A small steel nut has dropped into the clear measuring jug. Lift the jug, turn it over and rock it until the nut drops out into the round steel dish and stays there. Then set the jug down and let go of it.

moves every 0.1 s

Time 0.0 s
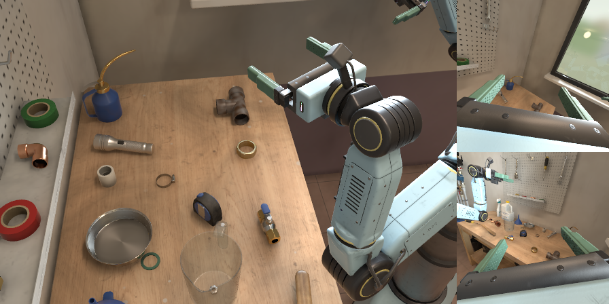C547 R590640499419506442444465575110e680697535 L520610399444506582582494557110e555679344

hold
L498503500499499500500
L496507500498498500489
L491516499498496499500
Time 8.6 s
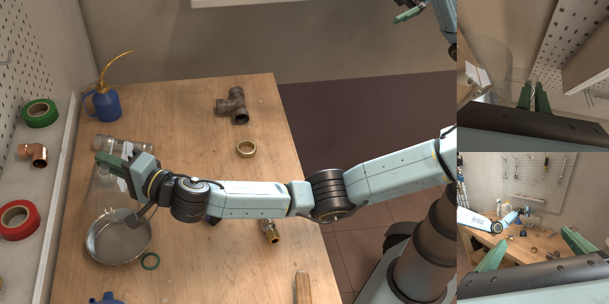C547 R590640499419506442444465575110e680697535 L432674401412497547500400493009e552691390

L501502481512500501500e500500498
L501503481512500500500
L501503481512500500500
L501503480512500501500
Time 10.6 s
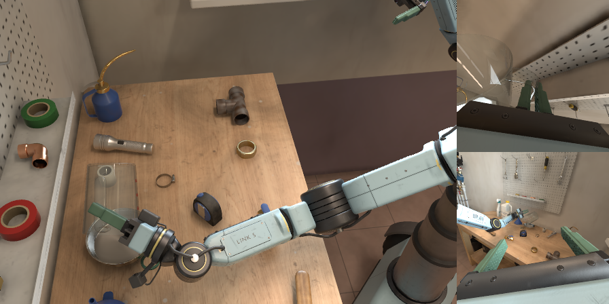C547 R590640499419506442444465575110e680697535 L433679374412469537502420439009e550689382

L501504486509500500500
L500501495
hold
hold
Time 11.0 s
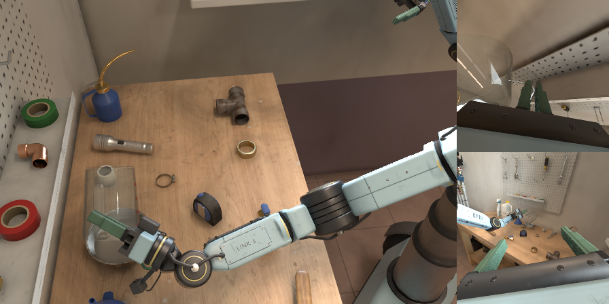C547 R590640499419506442444465575110e680697535 L433680371412468535502423436009e549689380

L500499503499500500500
L500498507496500500500
L500496514492500500500
L499493520488499499500
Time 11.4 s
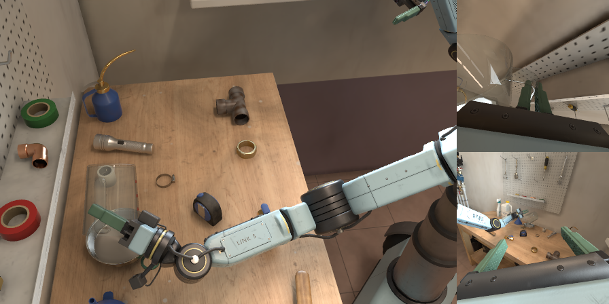C547 R590640499419506442444465575110e680697535 L433678375412472538502418443009e550689382

L499493526485500499500
L499494531483500500500e503503512
L499495532482500500500e502502512
L499495533482500499500e502502511
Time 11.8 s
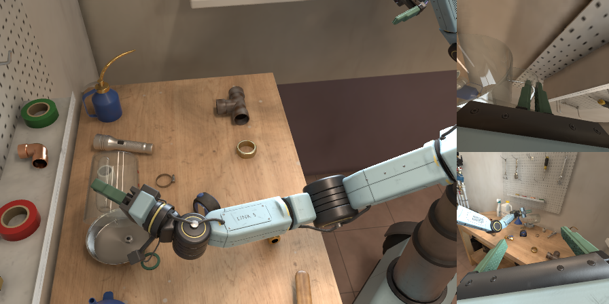C547 R590640499419506442444465575110e680697535 L433676387412482543502407464009e551691386

L499494532482500499500e502501509
L499494532482500499500e501500508
L499495530482500499500e500499507
L499496528482500499500e499497508
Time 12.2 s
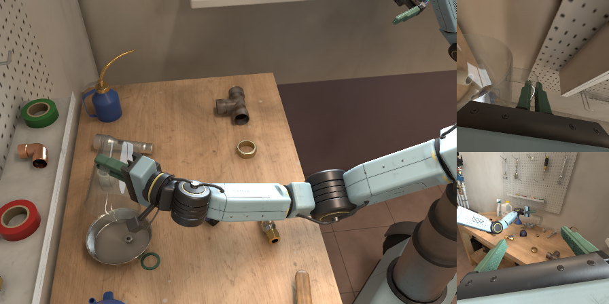C547 R590640499419506442444465575110e680697535 L432674402411498546500400495009e552691390

L499498527481500500500e498496508
L500499526482501500500
L503498522482501499500
L507494517482501499500
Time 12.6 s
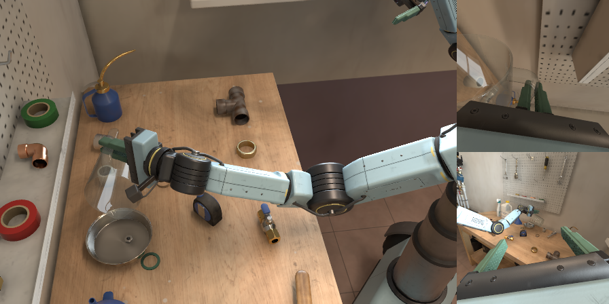C547 R590640499419506442444465575110e680697535 L433673413412512546499403524009e551690393

L512491510481501499500
L517490503481502500500
L522490496482503500500
L526491491482503500500
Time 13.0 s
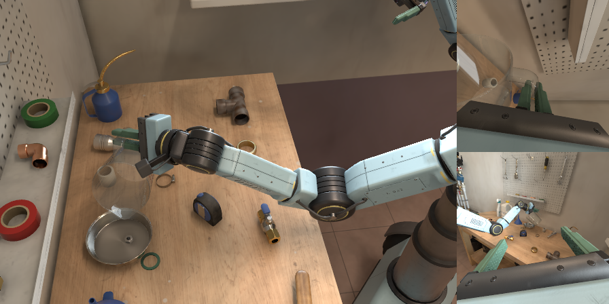C547 R590640499419506442444465575110e680697535 L441668413413525543500414550009e552691391

L530493487482503500500e507511486
L533496483482504501500e508512482
L535500481482504501500
L537503479482505501500
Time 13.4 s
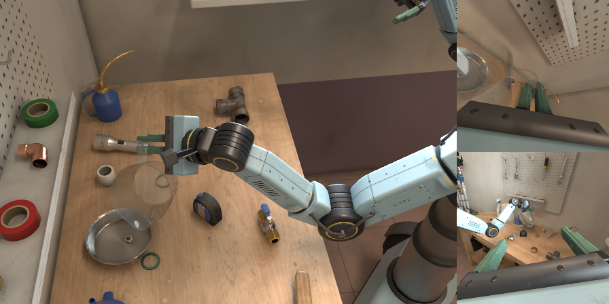C547 R590640499419506442444465575110e680697535 L456667405415536539504431572009e556697383

L539506477481505501500
L539509476482505502500
L538513476482505502500
L538517476481506502500e525514470
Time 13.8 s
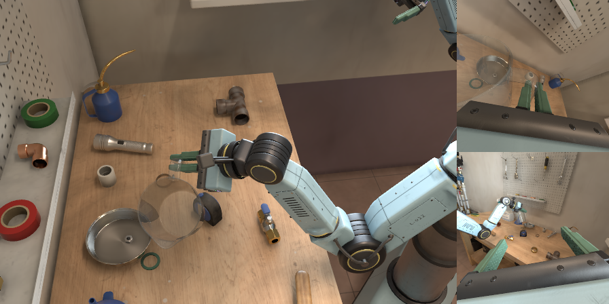C547 R590640499419506442444465575110e680697535 L473672395416544533510453588009e565704369

L536519476481505502500
L533522477482505503500
L529524479482505503500
L525527480481504503500
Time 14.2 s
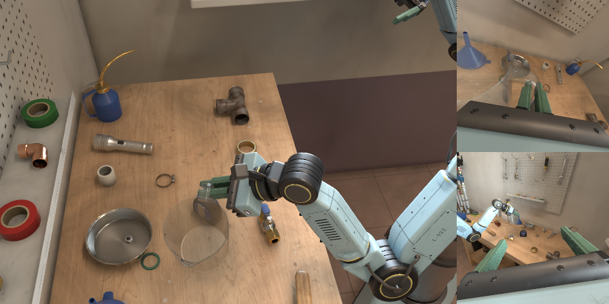C547 R590640499419506442444465575110e680697535 L485681386417548527518476595009e578709357

L519533483481502503500
L513540486483502503500
L507544491488501503500
L503543495493500502500
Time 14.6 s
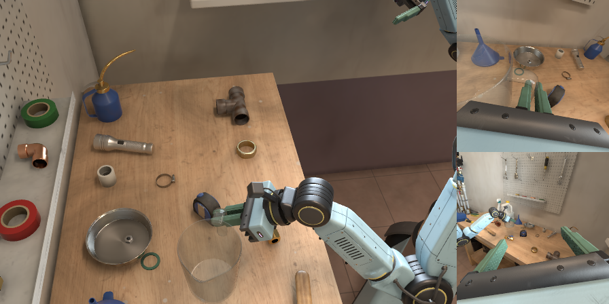C547 R590640499419506442444465575110e680697535 L492700380415549517521501598009e595714351

L501534499
L500524500
L500515500499500500500
L500509500
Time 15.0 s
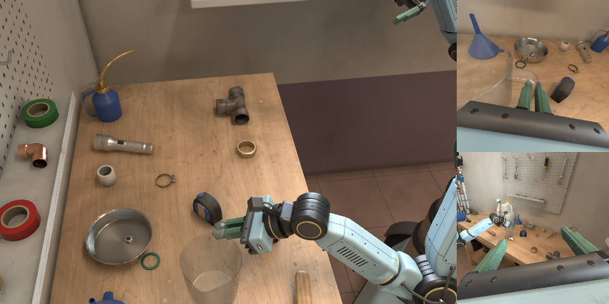C547 R590640499419506442444465575110e680697535 L492709380415549517521503598009e602716352

L500504500
hold
hold
L500501499500500499529
hold
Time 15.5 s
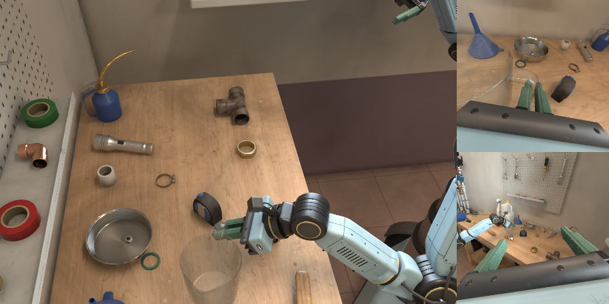C547 R590640499419506442444465575110e680697535 L492710380415550516521504598015e602716352

hold
hold
L501499500
L504497500
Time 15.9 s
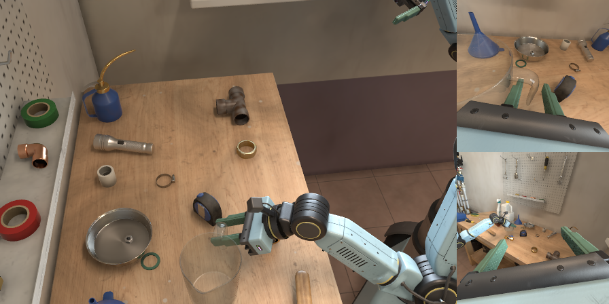C547 R590640499419506442444465575110e680697535 L492710379415550516521504598038e602716352

L509495499
L518489497
L526483495500500500514
L530475495
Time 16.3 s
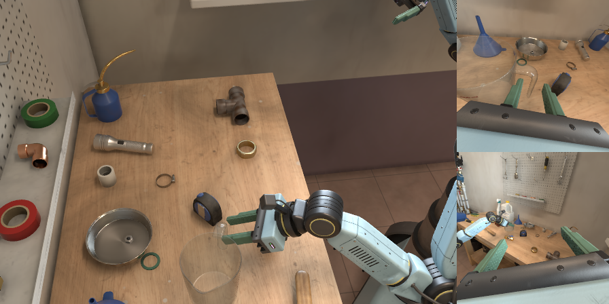C547 R590640499419506442444465575110e680697535 L498706378415550516521504598039e607716350

L529467495500500500540
L522465496
L514468498500500500524
L506476499
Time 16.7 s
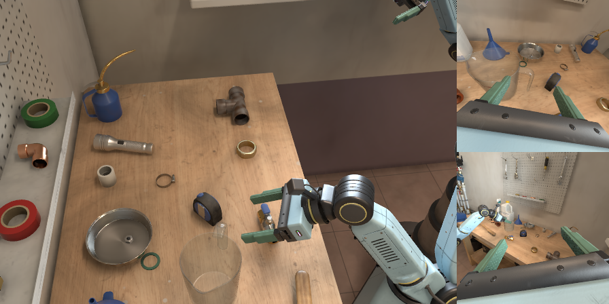C547 R590640499419506442444465575110e680697535 L509691376415550516521503598090e606714346

L503485499
L501493500
hold
hold
